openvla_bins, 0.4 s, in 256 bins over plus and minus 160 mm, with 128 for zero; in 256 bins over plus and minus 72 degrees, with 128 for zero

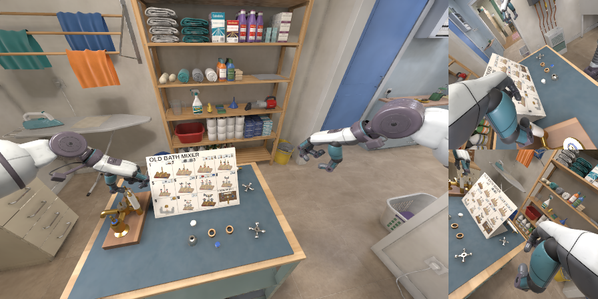R 334 54 561, -2 81 59, -60 -48 64, 18, tips 24 31 133, 26 85 135, 9 55 92. L -371 162 607, -1 81 59, -95 17 -24, 29, tips 24 -24 133, 24 -92 135, 9 -54 92. Base. Camera 707, 0 -81 -59

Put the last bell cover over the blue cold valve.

128 128 128 128 128 128 39 128 128 128 128 128 128 128 128 128 185 166 128 128 136 134 61 128 128 128 128 128 128 128 128 128 128 128 128
